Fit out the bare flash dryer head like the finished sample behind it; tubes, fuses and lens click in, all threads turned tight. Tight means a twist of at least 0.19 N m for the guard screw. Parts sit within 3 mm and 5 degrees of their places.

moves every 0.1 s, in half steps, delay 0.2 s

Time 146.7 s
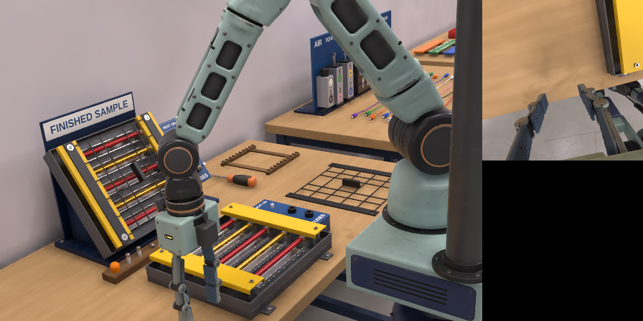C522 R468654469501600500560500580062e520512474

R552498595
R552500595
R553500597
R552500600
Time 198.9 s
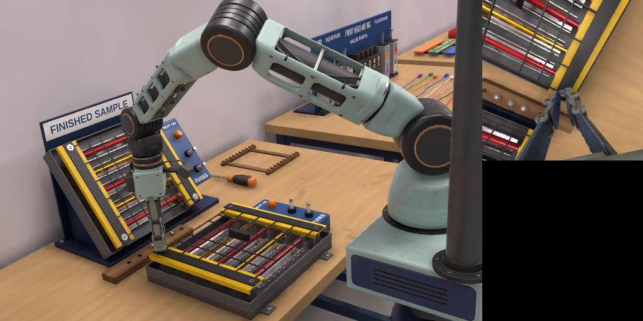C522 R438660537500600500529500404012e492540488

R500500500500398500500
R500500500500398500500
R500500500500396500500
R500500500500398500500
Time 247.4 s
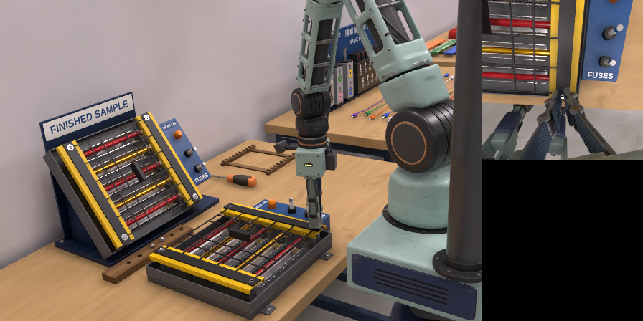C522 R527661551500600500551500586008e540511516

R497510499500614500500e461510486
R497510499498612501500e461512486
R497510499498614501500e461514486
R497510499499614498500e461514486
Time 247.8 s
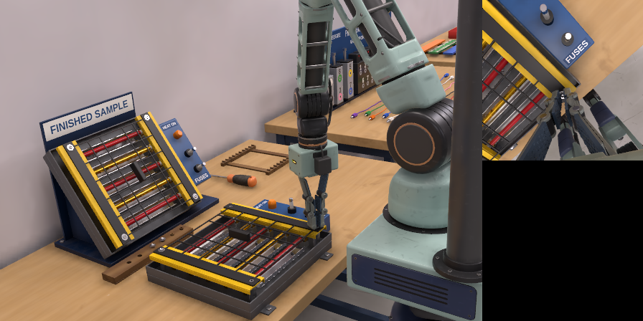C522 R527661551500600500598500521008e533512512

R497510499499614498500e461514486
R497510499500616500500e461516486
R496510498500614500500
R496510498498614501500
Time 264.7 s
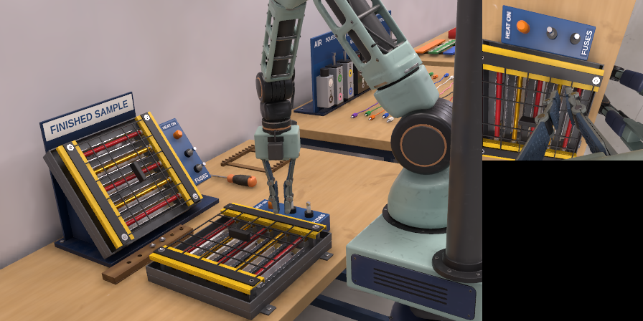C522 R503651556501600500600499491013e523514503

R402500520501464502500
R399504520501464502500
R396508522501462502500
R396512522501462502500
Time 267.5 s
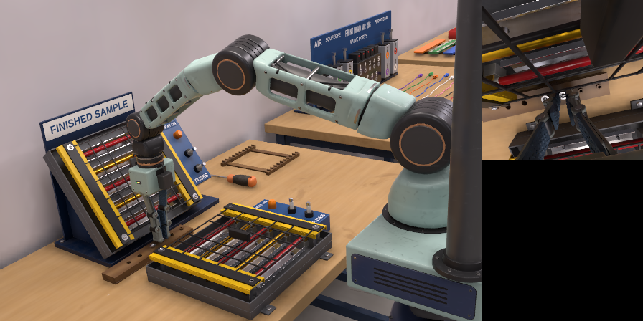C522 R433673570500600500557500582013e493562520

R500504500500500500494
R499504498500500500491
hold
hold
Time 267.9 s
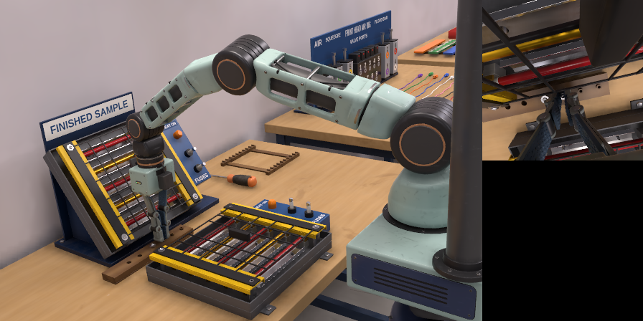C522 R433673570500600500557500582008e493562520

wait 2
R500486500
R503468501498498501500
R525454510500488500500
R549454522500478500500
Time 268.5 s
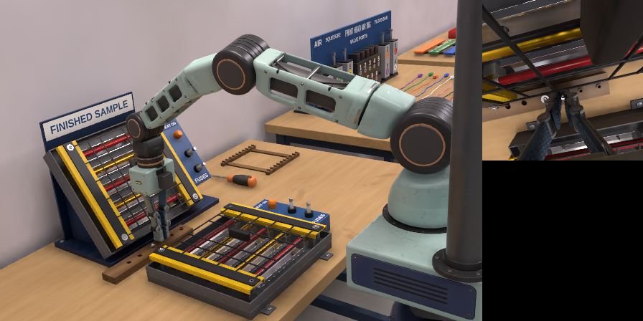C522 R433671570500600500557500583008e493559520

R564454531500472500500
R571458536499470498500
R576460535499466498500
R578466534499466498500
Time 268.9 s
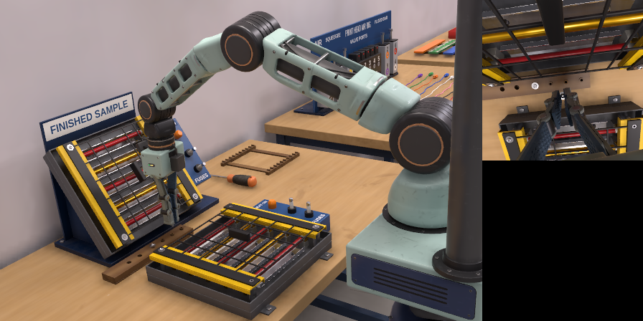C522 R446660576499600500539500592008e501546522

R579472533499466498500
R579480533499468498500
R577492530500468500500
R572500526500470500500
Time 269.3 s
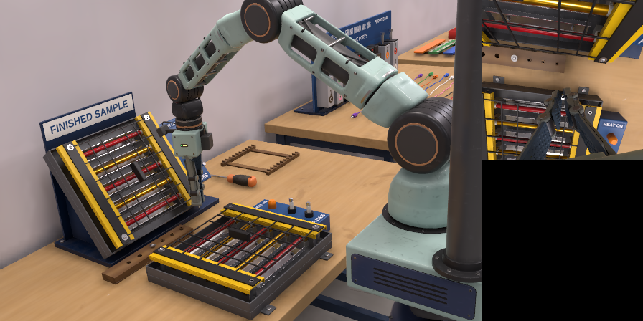C522 R461654583500600500517500598008e512537527

R556508519499478498500
R536512513500486500500
R516512507500492500500
R506504501
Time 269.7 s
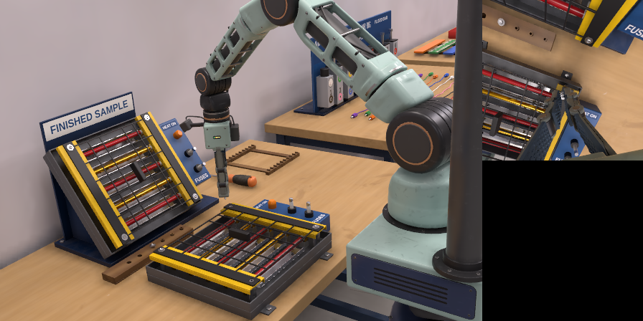C522 R475654588500600499498501600008e519534531

hold
hold
R500512500502502499500
R499522498
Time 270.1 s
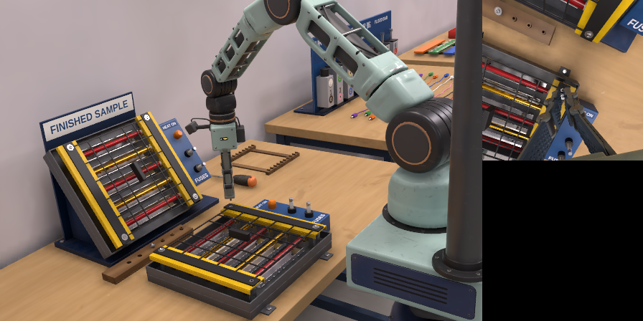C522 R476655588500600499496501600008e519534531

R499522498
R500514500
R500512500
R500512500
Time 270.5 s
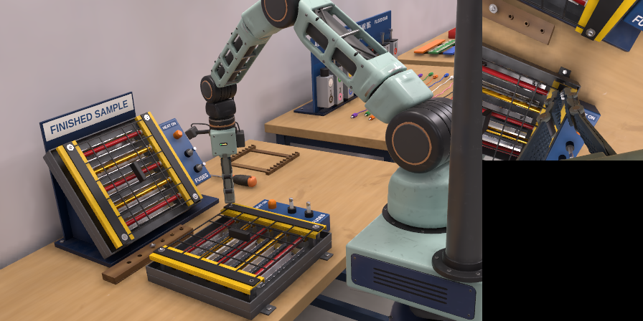C522 R476659588500600500496500600008e518536532

R500514500
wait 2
R500510500
R500506500
hold
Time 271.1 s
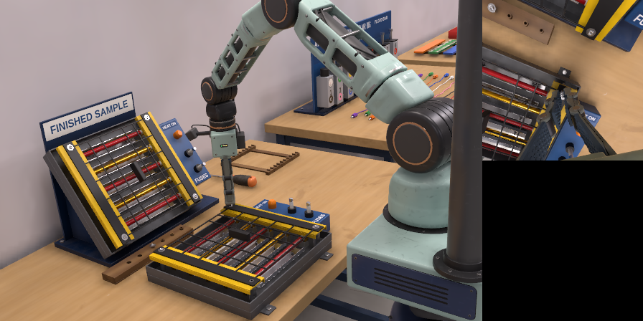C522 R476659588500600500496500600008e518536532

R499506498
hold
R497506499
hold
R497506502
R500506504
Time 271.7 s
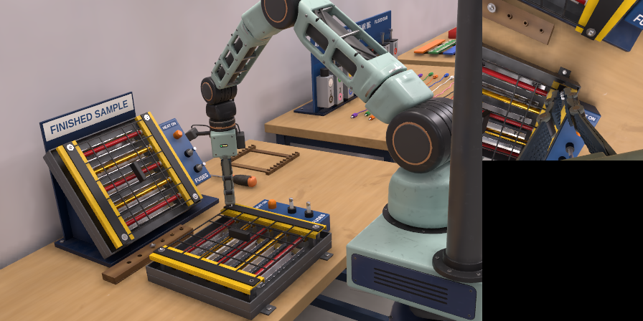C522 R476659588501600500497500600008e518536532

R504500502
R504498500
R505498497
R502500496
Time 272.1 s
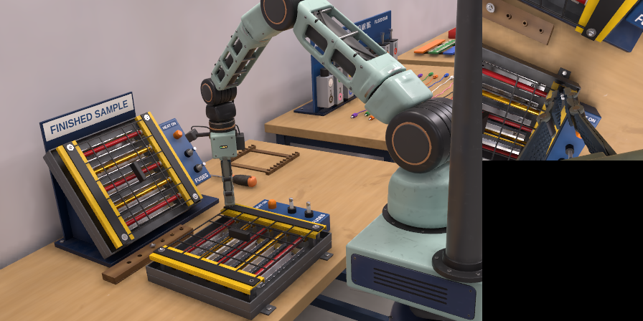C522 R476660588500600500496500600008e518536532

R500500496
R498500497
R497500499
hold
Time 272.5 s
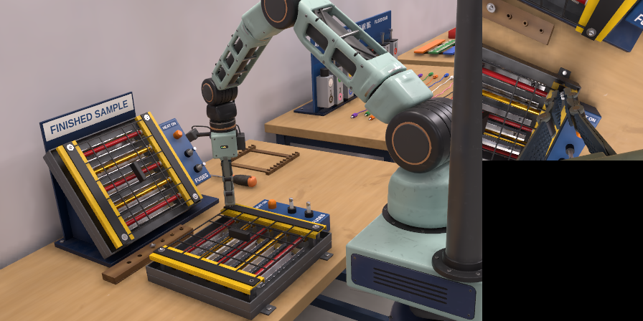C522 R476660588500600500497500600008e518536532

R501502502
R503504501
R503506501
hold
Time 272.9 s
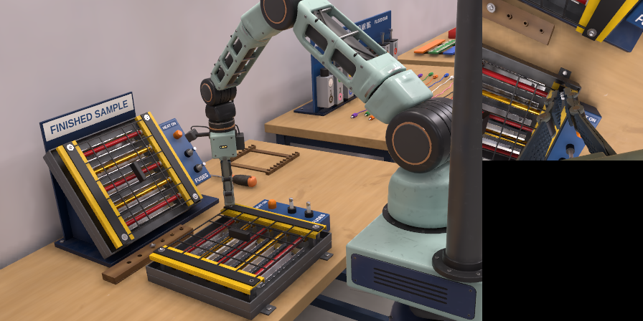C522 R476660588500600500496500600008e518536532

hold
R500506500500514500500
R500508500500532500500
R500510500500564500500e478508483
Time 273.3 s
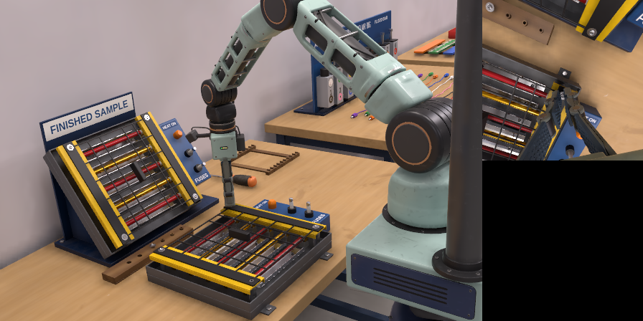C522 R476661588500600500498500600008e517537532

R499510498500592500500e470510478
R499510498500608500500e469510477
R499510498497608499500e470512478
R501510497497610499500
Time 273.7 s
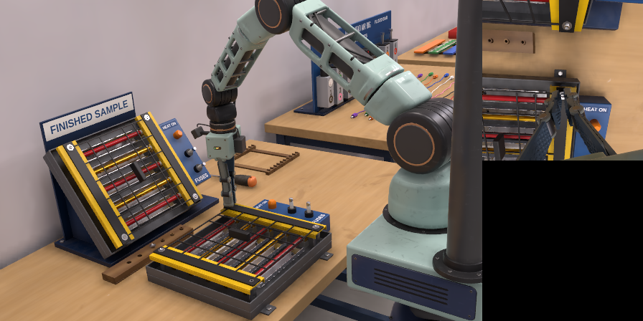C522 R476661588500600501549500587008e513537528

R498510497499608498500
R498510497499610498500
R497510495500612500500
R497510495500612500500
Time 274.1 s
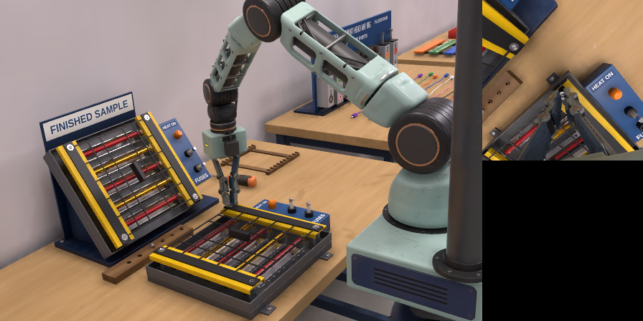C522 R476661589500600500597500525008e507540523

R497510495498610501500
R495510496497608499500
R495512496497608499500
R495512496500610500500e469526477
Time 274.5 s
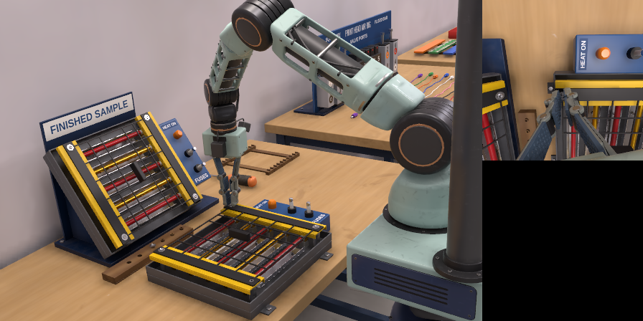C522 R477661589500600500584501446008e502543519

R495512496500610500500e470526474
R493512497500608500500
R493512497500608500500
R493512497497610499500
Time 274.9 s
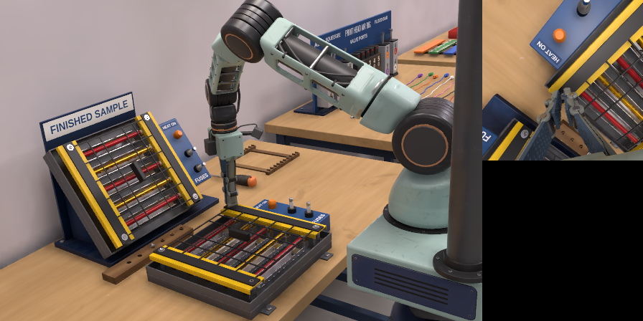C522 R477661588500600500519500402008e497547514

R494512499497610499500
R494512499500612500500
R494512499500602500500
R493512500500566500500
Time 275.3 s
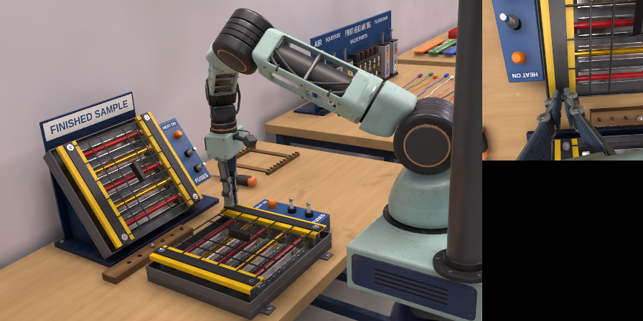C522 R477661588500600500441500419008e493551511

R496512500500524500500
hold
hold
R496502500500492500510e496506498
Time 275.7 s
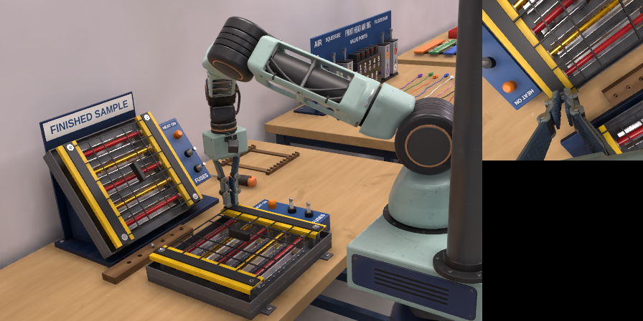C522 R476661588500600500415500448008e492553510

R496494500500478500505
R496492500500446500500
R498494501501414502500
R498498501501400502500
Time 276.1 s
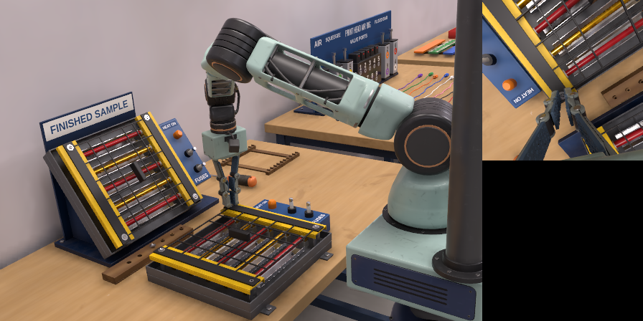C522 R476660588500600500422500437013e492552510

R500500500500394500500
R500500500500394500500
R501500502500396500500e516484514
R500500500500398500500
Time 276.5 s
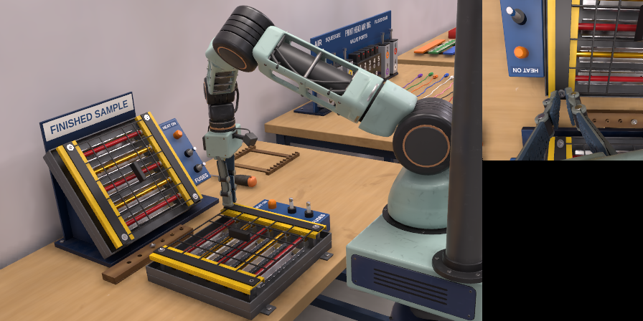C522 R476660588500600500496500400013e496547514

R499502498501398502500
R500500500501394502500
R501500502500396500500
R498500501500396500500
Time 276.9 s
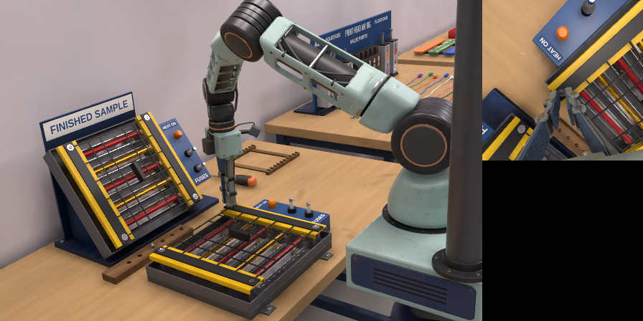C522 R476660588500600500560500420013e501543517

R500500500500394500500
R502500499500394500500
R500500500500396500500
R500500500500398500500e519492516
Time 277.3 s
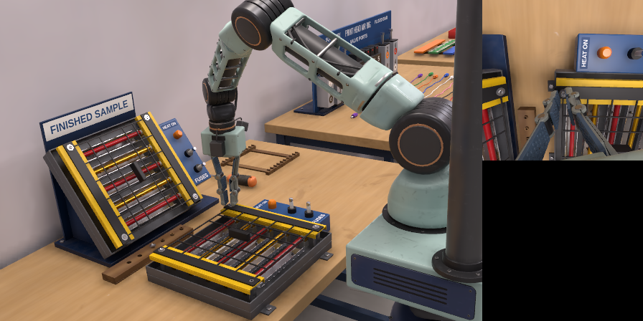C522 R476660588500600500599500486013e506540522

R500498500500394500500
R500500500500396500500
R500500500500394500500
R500500500500396500500
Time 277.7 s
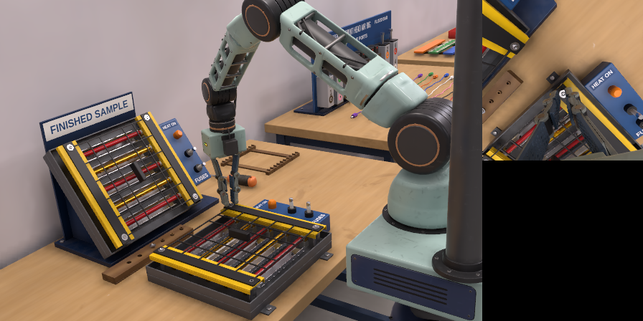C522 R476660588500600500580500560013e511538526

R500500500500398500500
R500500500500394500500
R501502502500394500500
R500502500500396500500
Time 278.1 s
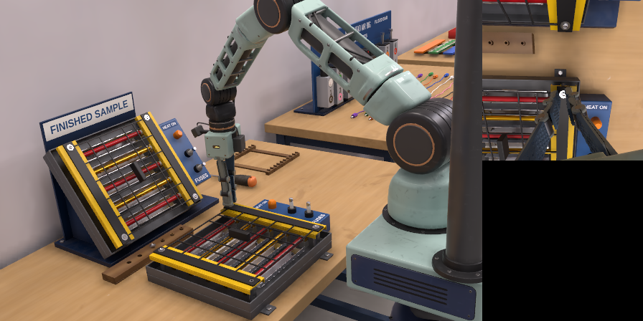C522 R476660588500600500514500599013e517536531

R500500500500398500500
R500500500500398500500
R500500500500398500500e521502520
R500500500500396500500
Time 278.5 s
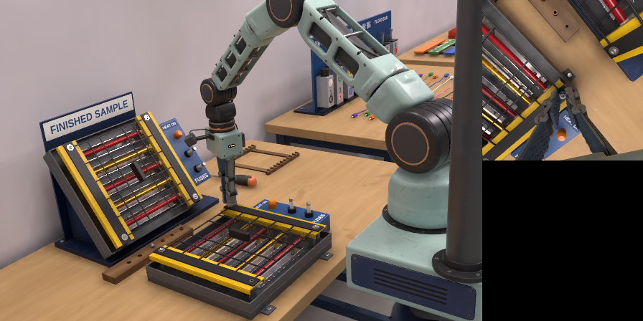C522 R476660588500600500440500580013e523536536

R500502500500400500500
R501508502500432500500
R500514500500474500487
R499510498500532500500
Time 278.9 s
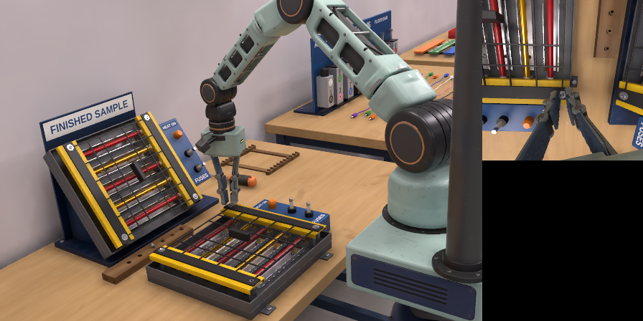C522 R476661588500600500402500519013e527537540

R499510498498584501500
R497510499498610501500
R497510499500614500500
R497510499500612500500e464502473
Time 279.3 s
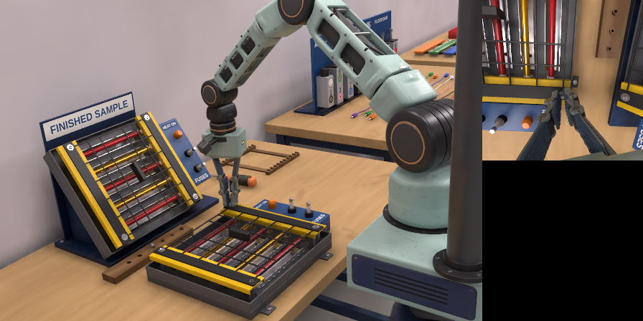C522 R476661588500600500414500550008e524537538

R497510499500614500500
R496510498500612500500
R496510498500612500500
R497510499498612501500
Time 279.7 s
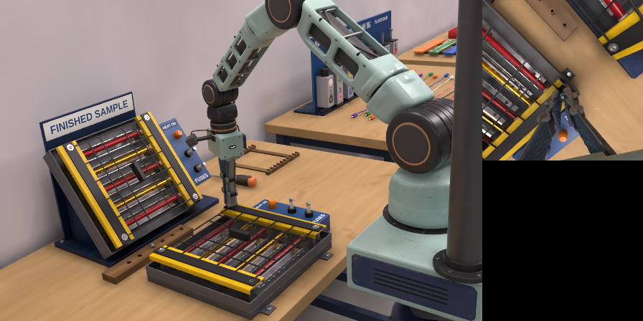C522 R476661588500600500479500598008e517537532

R496510500498612501500
R496510500499614498500
R494510499499616498500
R496510498500616500500
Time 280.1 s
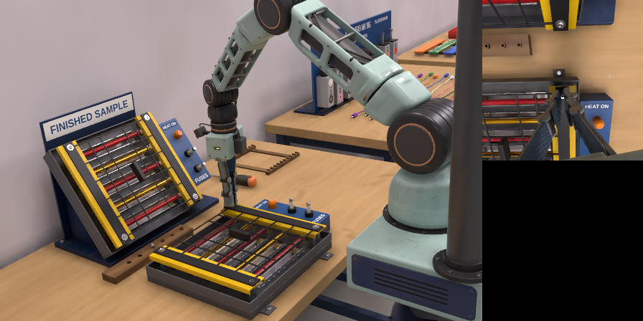C522 R476661588500600500565500576008e512538527

R497510499500612500500e467514473
R497510499500614500500e465518474
R497510499500614500500e468518475
R497510499500612500500
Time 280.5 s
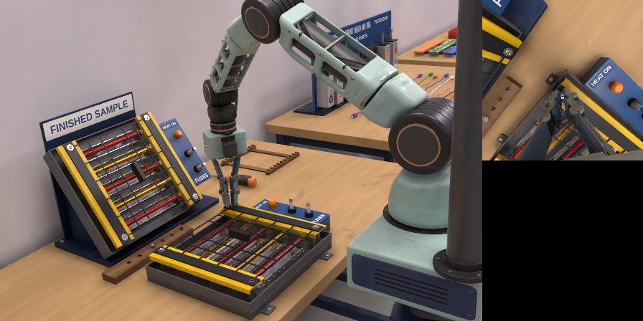C522 R476661588500600500599500513008e506540522

R497510499500612500500
R497510499500614500500
R497510499499616498500
R497510499499614498500
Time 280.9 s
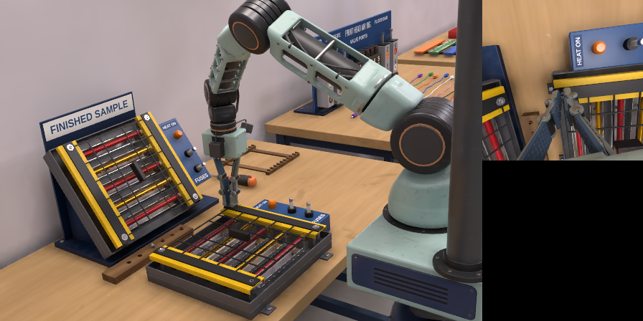C522 R476661588500600500577500436008e500544518

R497510499500614500500
R496510498500614500500
R496510498500614500500e473530479
R496510498499612498500e475532478
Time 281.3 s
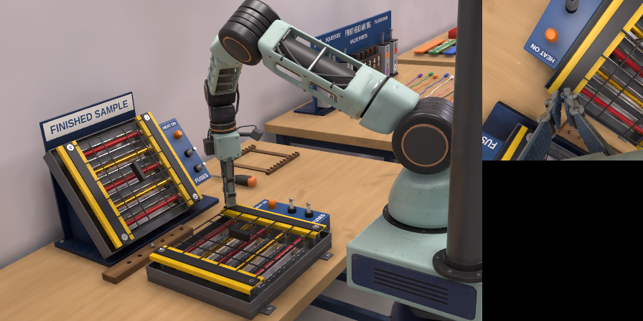C522 R476661588500600500493500400008e496548514

R496510498499612498500e478530483
R496510498500614500500e481526484
R498510497500606500500e482526485
R496508498498566501500e488520491
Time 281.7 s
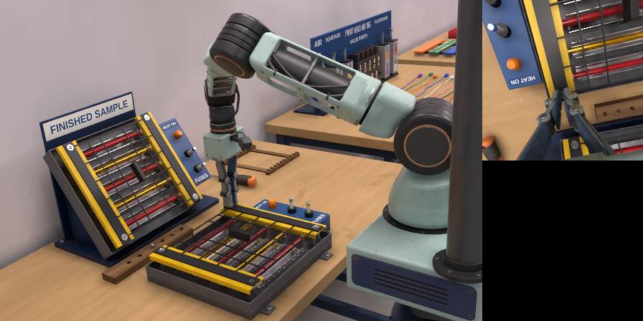C522 R476661588500600500429500430008e491553510

R496508498498526501500e493512497
Re497506499
hold
R496508498500500500510
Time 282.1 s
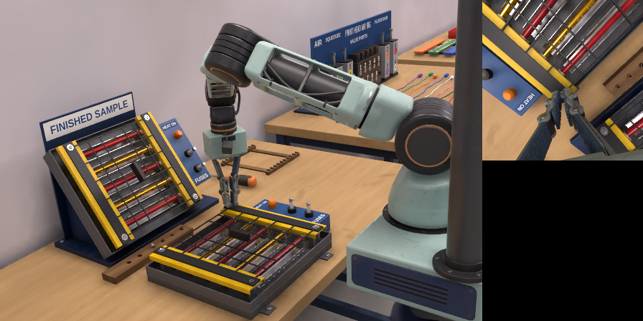C522 R476661588500600500407500463008e490555509

R496500498500494500505
R496494498500482500500
R500494500500446500500
R500494500500412500500
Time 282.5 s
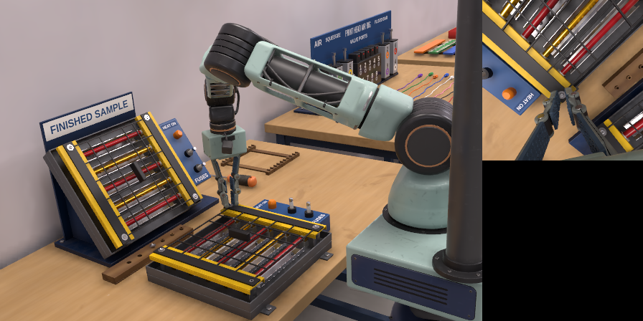C522 R476661588500600500410500456013e490554509

R500496500500396500500
R498500501500392500500
R500500500500392500500
R500500500501394502500e518478515
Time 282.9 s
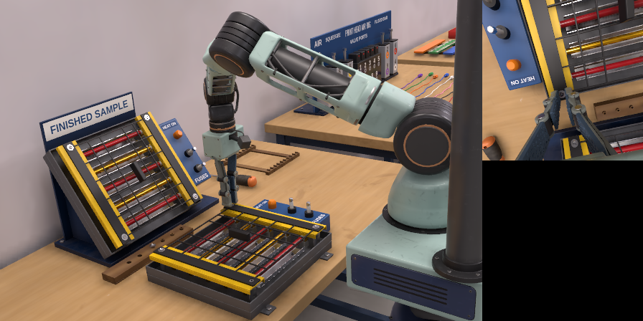C522 R476660588501600500462500407013e494549512

R500500500501394502500
R500500500500394500500
R500500500500394500500
R498500501500394500500
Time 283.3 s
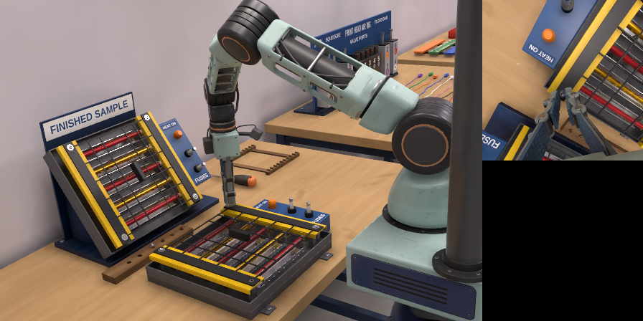C522 R476660588500600501540500409013e498545515

R500500500500394500500e520486518
R500498500500392500500
R500500500500392500500
R500500500500392500500
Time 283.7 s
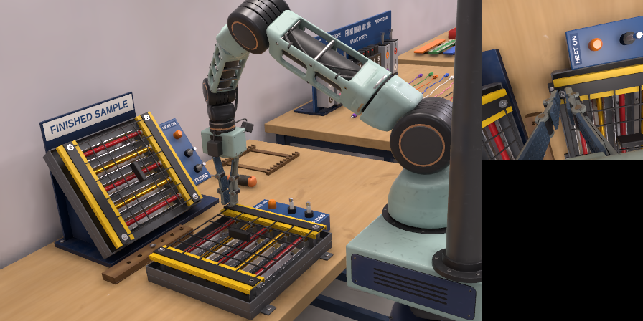C522 R476660588500600500594500465013e503541519

R500500500500394500500
R500500500500394500500
R500500500500392500500
R500500500500392500500e521494520
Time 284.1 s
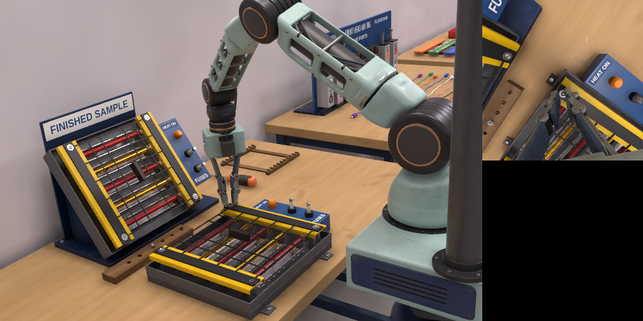C522 R476660588500600500590500544013e509538524

R500500500500396500500
R500500500500394500500
R500500500500394500500
R500500500500394500500
